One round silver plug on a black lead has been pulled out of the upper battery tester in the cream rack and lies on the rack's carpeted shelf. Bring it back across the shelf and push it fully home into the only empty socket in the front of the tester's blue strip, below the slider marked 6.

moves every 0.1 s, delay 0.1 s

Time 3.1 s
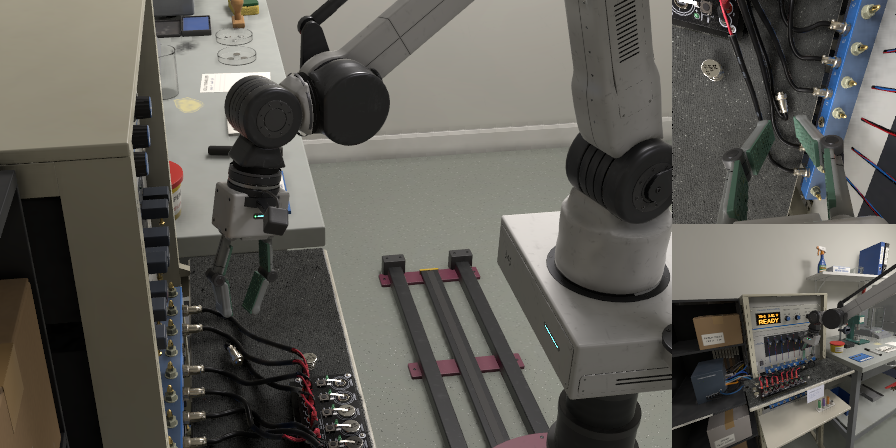C531 R466675491488598482416480450024e573558552

R493536493
R496529495
R498520497
R499511499
hold
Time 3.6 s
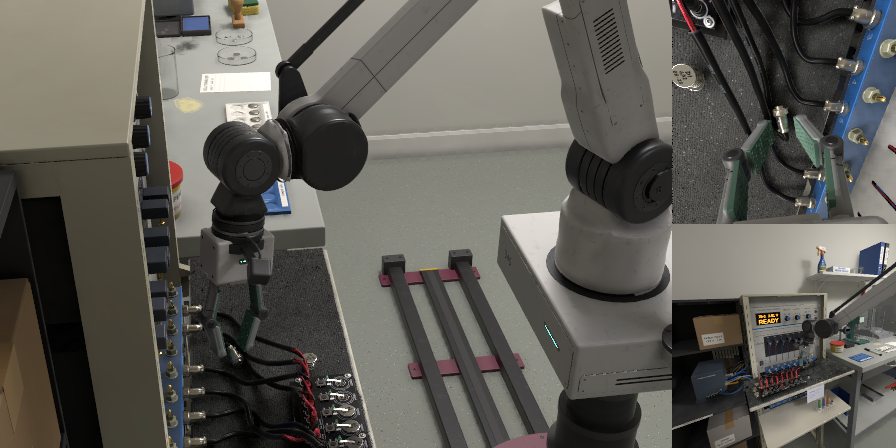C531 R464686489491599486415485450024e564562547

hold
hold
R499501500500500500476
hold
hold
R500500500
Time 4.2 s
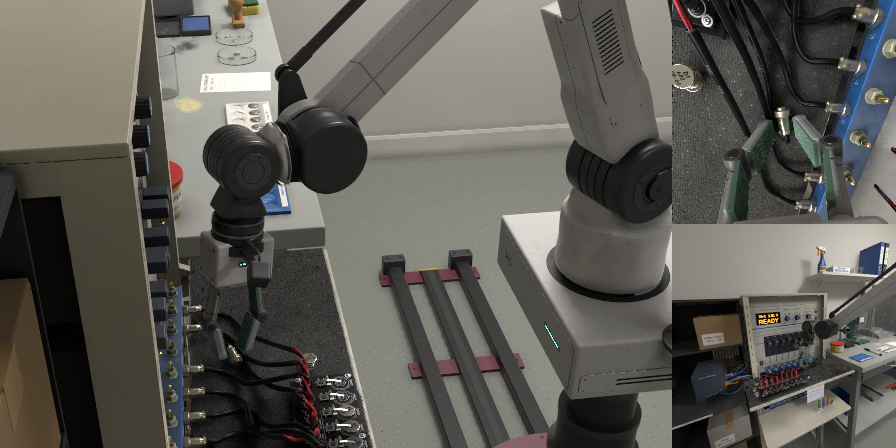C531 R464686489491599486415485450013e564562547

hold
hold
R500499500500501500500
R500496500499506500500
R500493500498513500500
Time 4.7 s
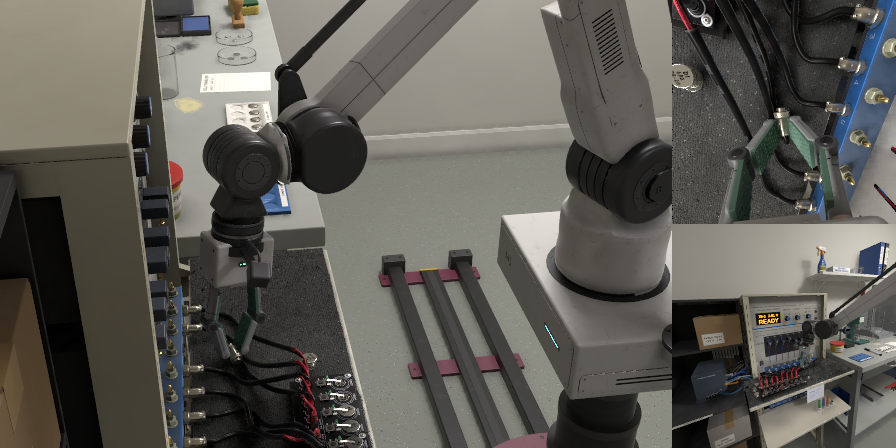C531 R464686489491599486415485450011e564562547

R500492501496523499500
R500491501494531498500
R500492502493536497500
R500492502492538497500
R499493502491539496500
